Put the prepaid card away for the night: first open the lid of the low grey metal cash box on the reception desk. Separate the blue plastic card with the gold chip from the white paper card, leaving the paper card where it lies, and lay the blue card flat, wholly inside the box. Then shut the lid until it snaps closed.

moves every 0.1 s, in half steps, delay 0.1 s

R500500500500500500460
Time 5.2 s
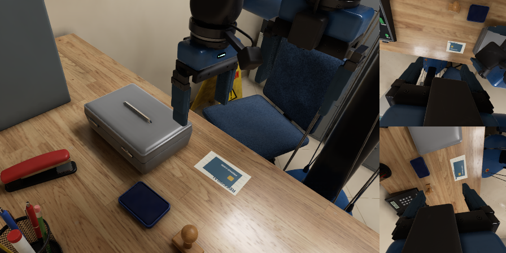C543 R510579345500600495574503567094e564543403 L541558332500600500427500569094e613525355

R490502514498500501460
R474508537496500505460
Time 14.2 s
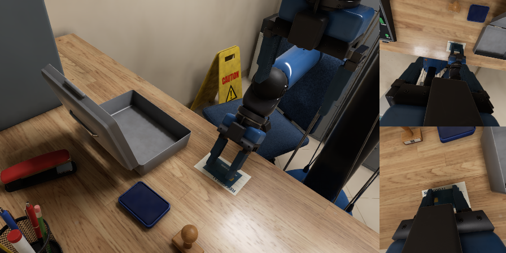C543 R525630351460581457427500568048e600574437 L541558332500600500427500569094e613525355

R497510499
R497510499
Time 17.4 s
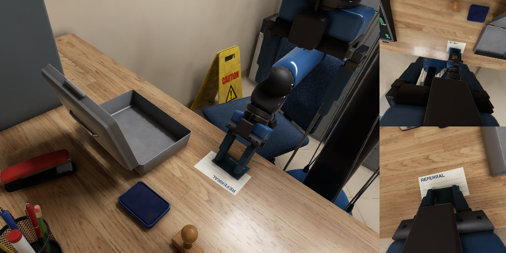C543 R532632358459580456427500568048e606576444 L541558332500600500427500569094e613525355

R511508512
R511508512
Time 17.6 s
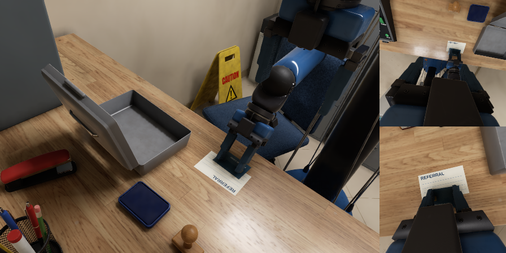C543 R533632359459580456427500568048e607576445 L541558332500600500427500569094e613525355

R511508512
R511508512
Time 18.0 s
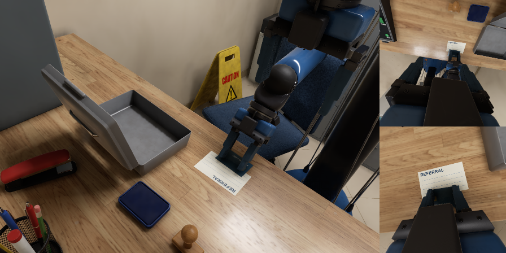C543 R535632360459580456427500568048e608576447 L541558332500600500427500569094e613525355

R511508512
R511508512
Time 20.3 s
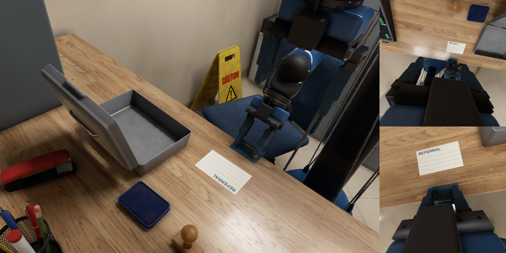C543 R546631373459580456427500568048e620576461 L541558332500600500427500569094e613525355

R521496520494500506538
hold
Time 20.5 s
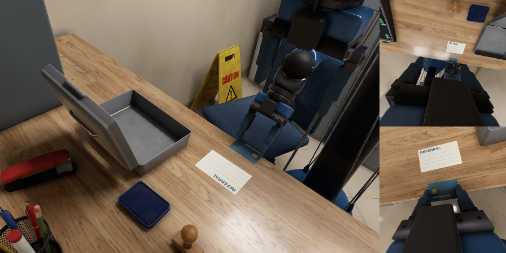C543 R549629376457577454427500568070e623575466 L541558332500600500427500569094e613525355

R500500500
hold
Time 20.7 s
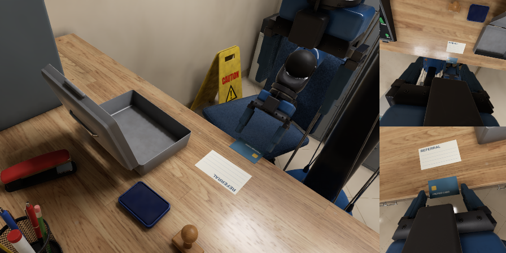C543 R550629377456577453427500568088e624574468 L541558332500600500427500569094e613525355

hold
hold
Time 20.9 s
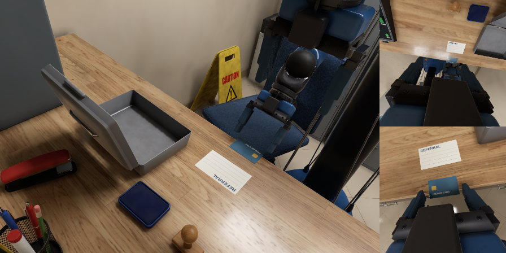C543 R550629377456577453427500568094e624574468 L541558332500600500427500569094e613525355

hold
hold
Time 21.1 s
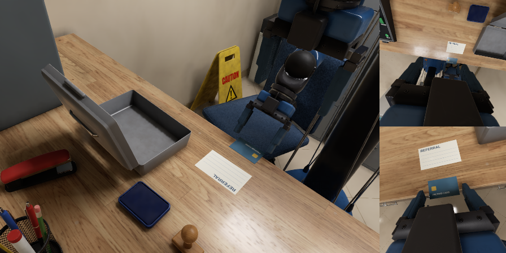C543 R550629377456577453427500568094e624574468 L541558332500600500427500569094e613525355

hold
hold
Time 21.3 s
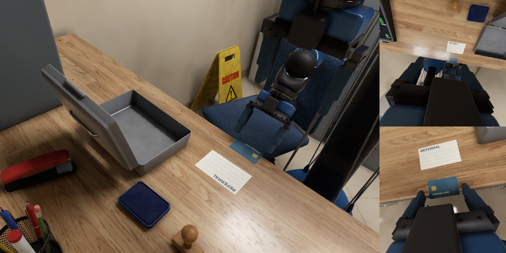C543 R550629377456577453427500568094e624574468 L541558332500600500427500569094e613525355

R500502500
hold
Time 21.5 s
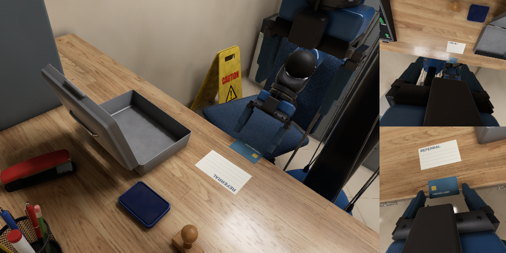C543 R550629377456577453427500568094e624574468 L541558332500600500427500569094e613525355

hold
hold
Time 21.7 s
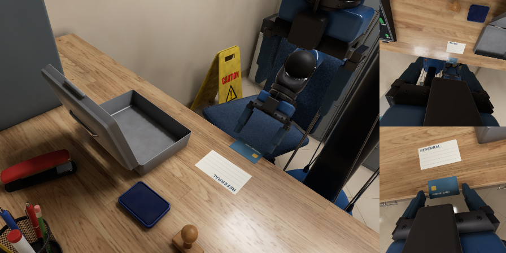C543 R550630377456577453427500568094e624574468 L541558332500600500427500569094e613525355

R499508498
R495516496
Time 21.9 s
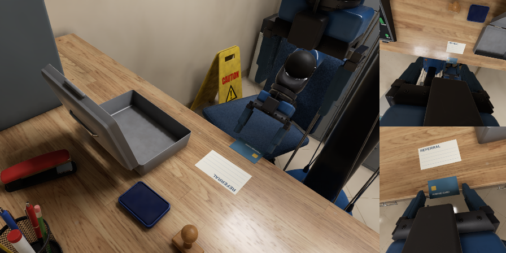C543 R550630377456577453427500568094e624574468 L541558332500600500427500569094e613525355

R495518496
R498518497
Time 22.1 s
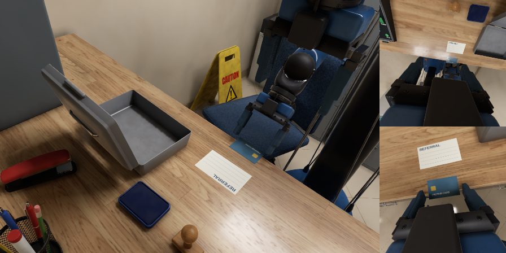C543 R550631377456577453427500568094e623575467 L541558332500600500427500569094e613525355

R500512500
hold
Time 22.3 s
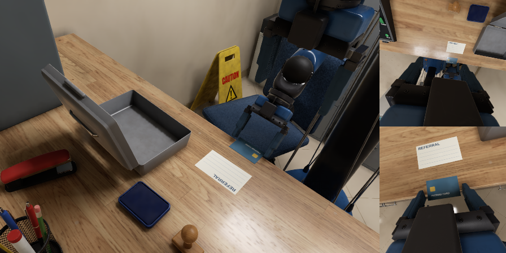C543 R549634376456577453427500568094e623575466 L541558332500600500427500569094e613525355

hold
hold
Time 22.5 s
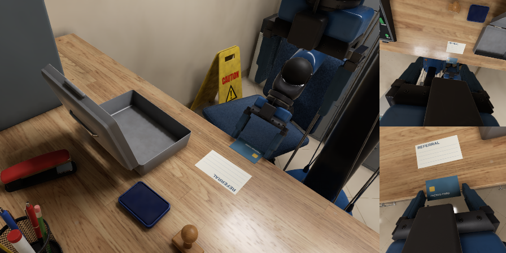C543 R549634376456577453427500568094e623575466 L541558332500600500427500569094e613525355

R500500500500500500497
hold
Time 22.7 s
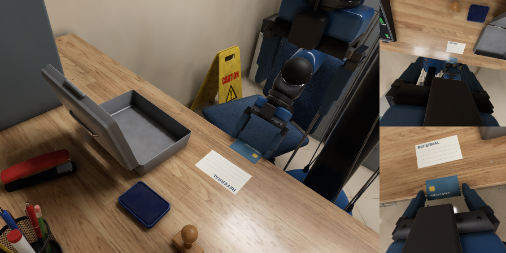C543 R549634376456577453427500568094e623575466 L541558332500600500427500569094e613525355

hold
R500498500500500500497
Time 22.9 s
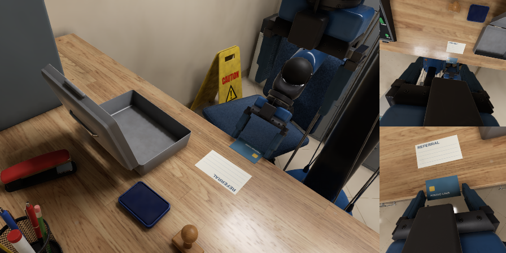C543 R549634376456577453427500568090e623575466 L541558332500600500427500569094e613525355

hold
R501500502500500500497
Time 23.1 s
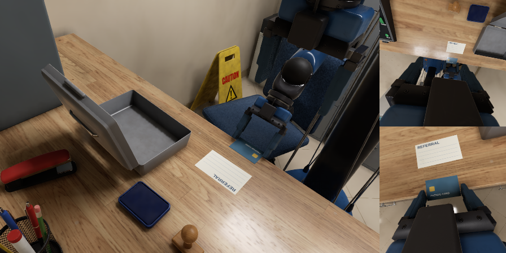C543 R549634376456577453427500568087e623575466 L541558332500600500427500569094e613525355

hold
R500500500500500500497
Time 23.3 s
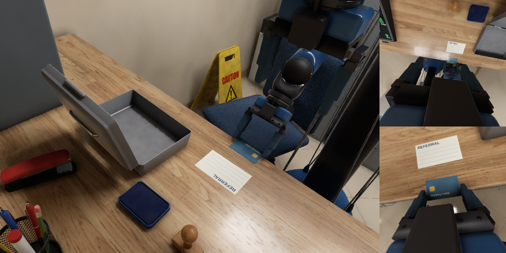C543 R549634376456577453427500568085e623575466 L541558332500600500427500569094e613525355

hold
hold
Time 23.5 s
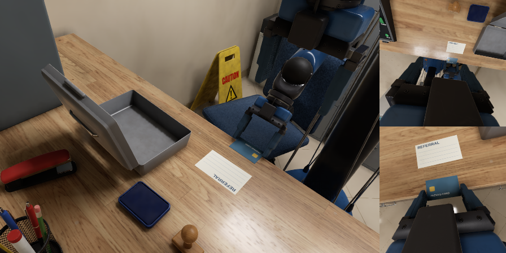C543 R549634376456577453427500568085e623575466 L541558332500600500427500569094e613525355

hold
hold
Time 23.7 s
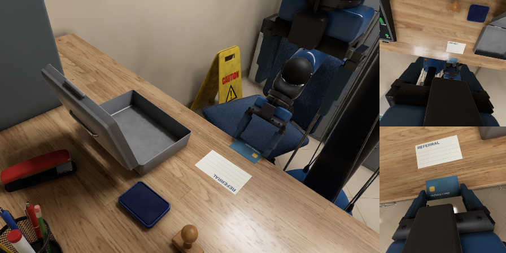C543 R549634376456577453427500568085e623575466 L541558332500600500427500569094e613525355

R492464491
R482428481
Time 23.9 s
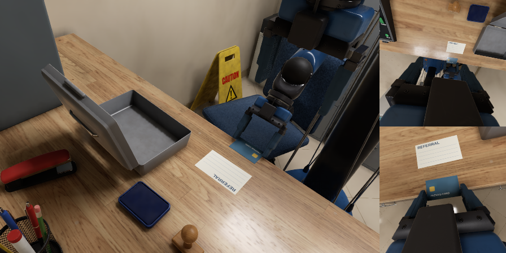C543 R549634376456577453427500568085e623575466 L541558332500600500427500569094e613525355

R473416477
R461420478
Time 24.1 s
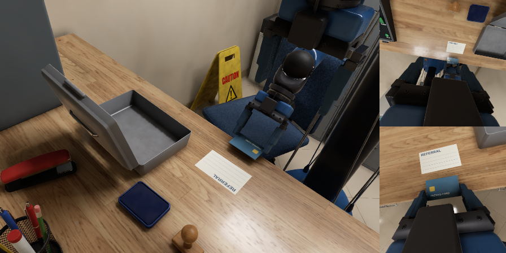C543 R547626374456577453427500568085e622575465 L541558332500600500427500569094e613525355

R439434485
R417450495501500497500
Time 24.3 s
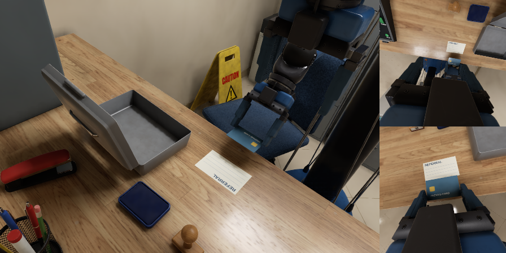C543 R543617372456577453427500568085e620576461 L541558332500600500427500569094e613525355

R402470505
R394488511502502499500
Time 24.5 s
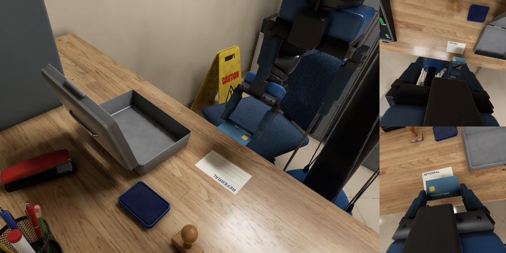C543 R535612371457577453427500568085e615576455 L541558332500600500427500569094e613525355

R392496512503502498500
R392496512
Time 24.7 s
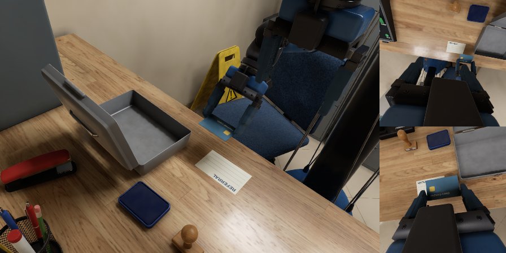C543 R523610372457578454427500568085e609576450 L541558332500600500427500569094e613525355

R392496515503500501500
R395498515503500501500
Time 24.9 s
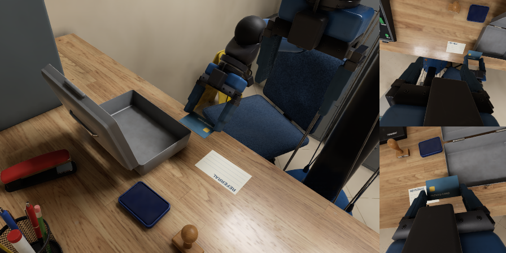C543 R511610373458578454427501568085e601575445 L541558332500600500427500569094e613525355

R395502512503502498500
R404514511
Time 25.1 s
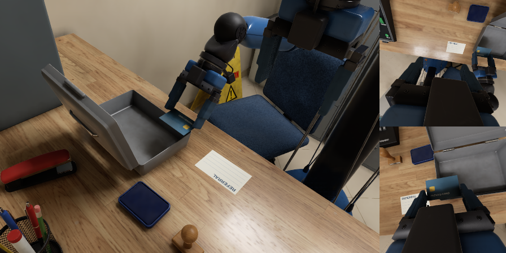C543 R499610375458579455427500568085e592573441 L541558332500600500427500569094e613525355

R430538506503500498500
R461560502505500497500
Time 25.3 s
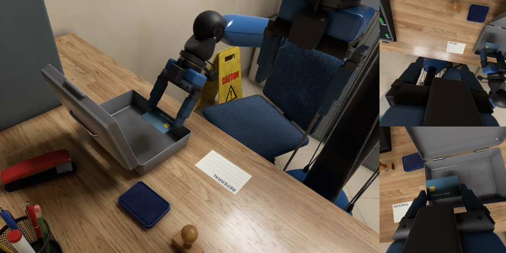C543 R488611376459580456427500569085e583570438 L541558332500600500427500569094e613525355

R483572499505500497500
R495572496505502497500
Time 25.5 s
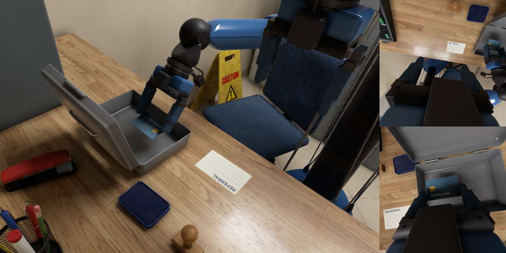C543 R482618376460581457427500568085e578567436 L540558332500600500427500569094e613525355

R501558497505502497500
R504542499505500497500
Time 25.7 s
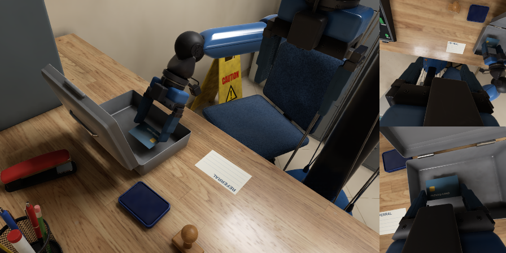C543 R481626376461583459427500569085e575566435 L541558332500600500427500569094e613525355

R503520501
hold
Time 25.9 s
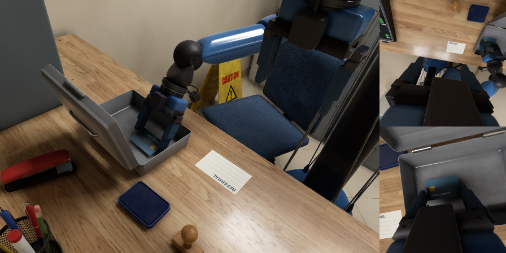C543 R481631376462584460427500569085e574565434 L541558332500600500427500569094e613525355

hold
hold
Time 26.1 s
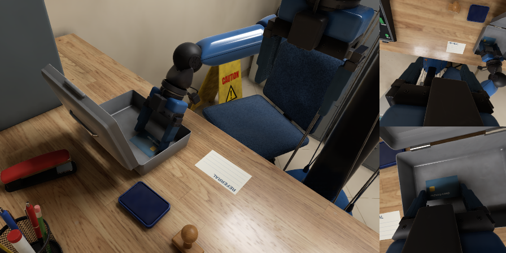C543 R481632376462584461427500569085e573565434 L541558332500600500427500569094e613525355

R502500499
R502500499500500500509
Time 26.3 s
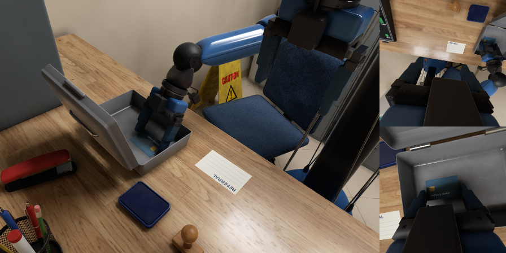C543 R482632376462584461427500569085e574565434 L541558332500600500427500569094e613525355

R500500500
hold
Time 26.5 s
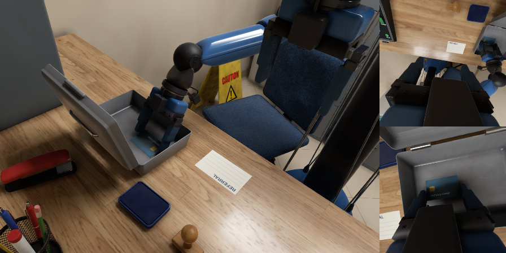C543 R482632376462584461427500569085e574565434 L541558332500600500427500569094e613525355

hold
hold
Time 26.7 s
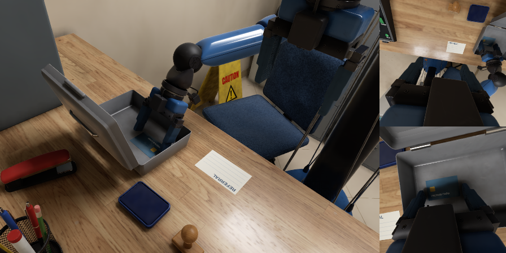C543 R481632376462584461427500569094e573565434 L541558332500600500427500569094e613525355

hold
R500476500497506499460
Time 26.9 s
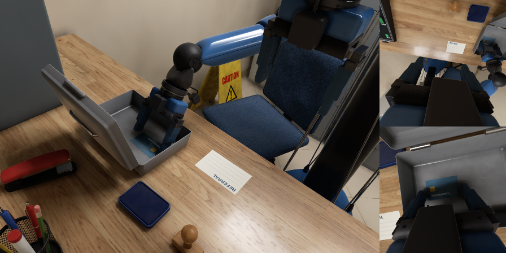C543 R481632376462584461427500569094e573565434 L541558332500600500427500569094e613525355

R500448500495512496460
R498426501491520494460
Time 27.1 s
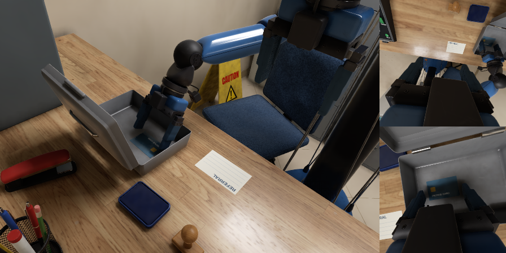C543 R481628376462584461430501571094e574565434 L541558332500600500427500569094e613525355

R497412502486530493500
R496410508481540489466
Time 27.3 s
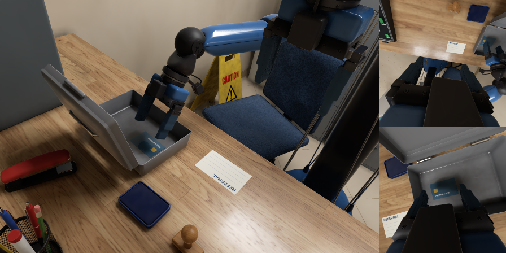C543 R481619376460583461436506577074e576566434 L541558332500600500427500569094e613525355

R494416509477548484500
R489420509476552485500
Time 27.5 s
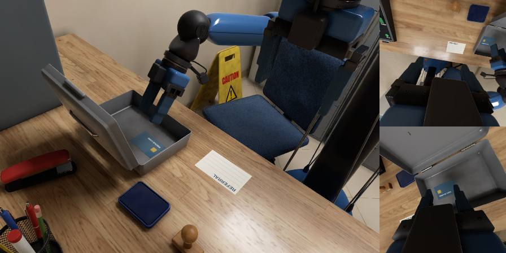C543 R481609377458582461451515586054e577567435 L541558332500600500427500569094e613525355

R489424509476552485500
R487428506477552484500
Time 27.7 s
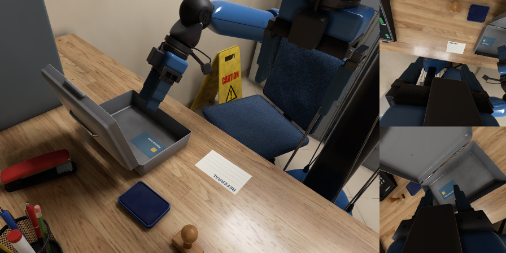C543 R480601378455581462470526592049e577567435 L541558332500600500427500569094e613525355

R481428501477554484500
R476432492476554485500
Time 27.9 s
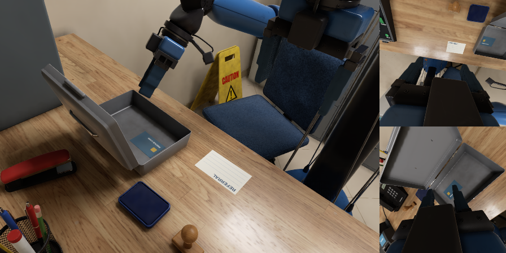C543 R478593379452581465491535593047e576566435 L541558332500600500427500569094e613525355

R466436482476552485500
R454444468478550486500
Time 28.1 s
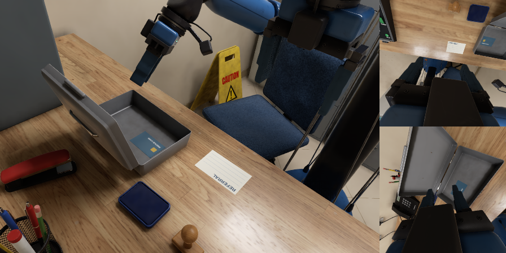C543 R475585377450580467512544589047e573564432 L541558332500600500427500569094e613525355

R445452457479548487500
R438460447481542489500
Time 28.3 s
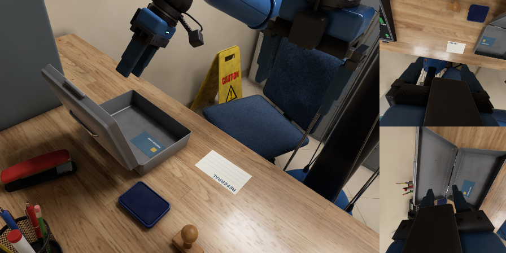C543 R469580373449580470531550581047e567560428 L541558332500600500427500569094e613525355

R439468445482538491500
R449474452484532491500
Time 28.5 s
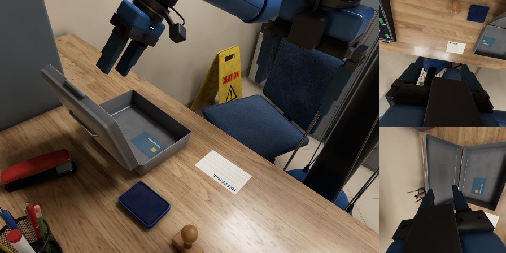C543 R462576367447581473545554571047e561553423 L541558332500600500427500569094e613525355

R464480464488522493500
R481488482493512497500
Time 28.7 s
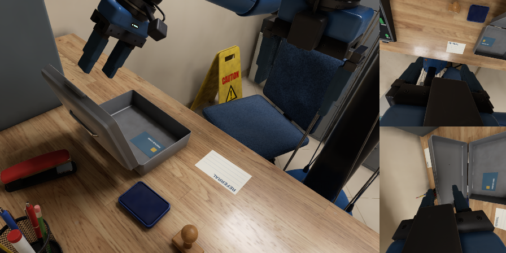C543 R457573362447581474554555563047e555546418 L541558332500600500427500569094e613525355

hold
R501498502
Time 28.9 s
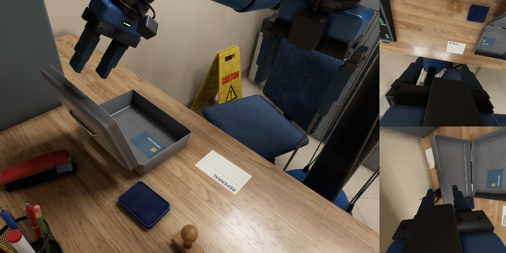C543 R455572361447581475557556560047e553543416 L541558332500600500427500569094e613525355

hold
R499504498
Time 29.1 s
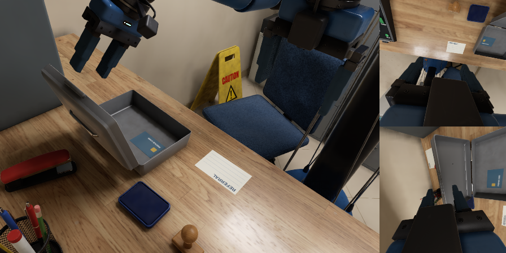C543 R455572361447581475557556560047e553543416 L541558332500600500427500569094e613525355

R487528487
R476552475
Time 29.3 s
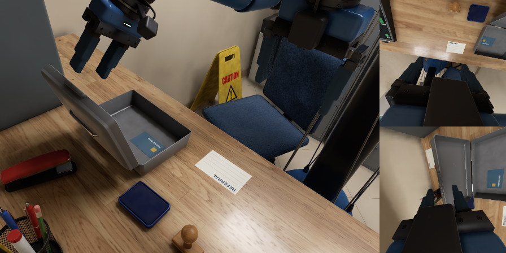C543 R455573360447581474557556560047e553543416 L541558332500600500427500569094e613525355

R474558472
R479552476
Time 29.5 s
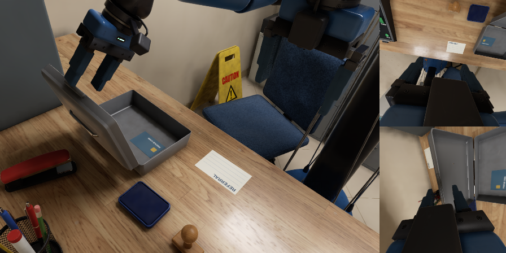C543 R452580357447581475557556560047e551540415 L541558332500600500427500569094e613525355

R497534495
R517516515
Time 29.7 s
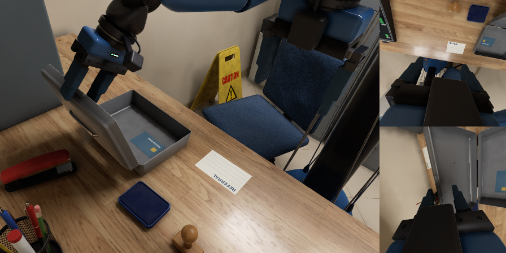C543 R450585355447581475557556560047e549536413 L541558332500600500427500569094e613525355

R532500534497500502500
R543492546495498503500
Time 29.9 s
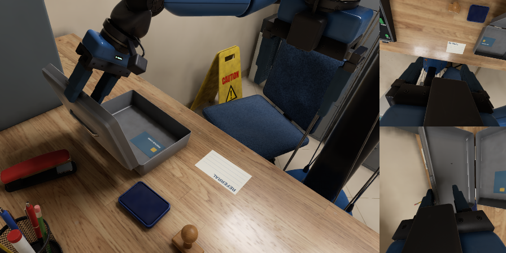C543 R452586357446580474557557560048e551539414 L540558332500600500427500569094e613525355

R554498555491496504500
R557506560488496503500
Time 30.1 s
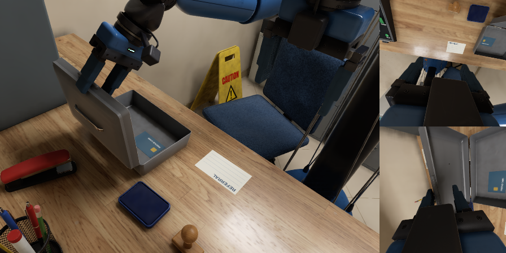C543 R457584362445578471555560558048e556547419 L541558332500600500427500569094e613525355

R556514561488494501500
R555522560487492499500
